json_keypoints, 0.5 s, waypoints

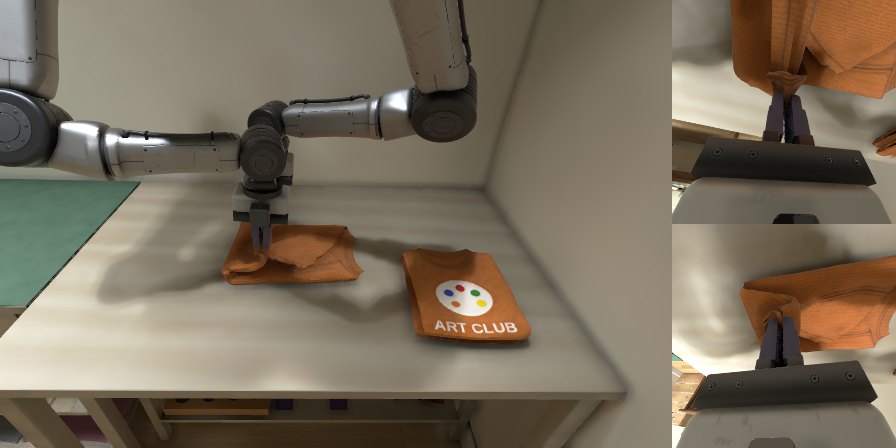R 191 16 894, -4 8 -100, 52 -85 -9, 4. L 66 -60 894, -4 8 -100, 53 -85 -9, 7. Base. Camera -346 -433 1308, 73 38 -57, 48 -88 3
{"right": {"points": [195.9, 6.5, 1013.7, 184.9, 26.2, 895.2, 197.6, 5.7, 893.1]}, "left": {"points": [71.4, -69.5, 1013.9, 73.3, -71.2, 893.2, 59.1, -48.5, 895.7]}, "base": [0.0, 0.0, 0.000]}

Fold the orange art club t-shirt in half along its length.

{"right": {"points": [195.3, 8.6, 1013.7, 184.1, 27.9, 895.1, 197.6, 5.8, 893.1]}, "left": {"points": [70.4, -66.8, 1013.7, 70.8, -67.1, 893.3, 60.2, -50.2, 894.8]}, "base": [-0.9, 1.6, 0.000]}
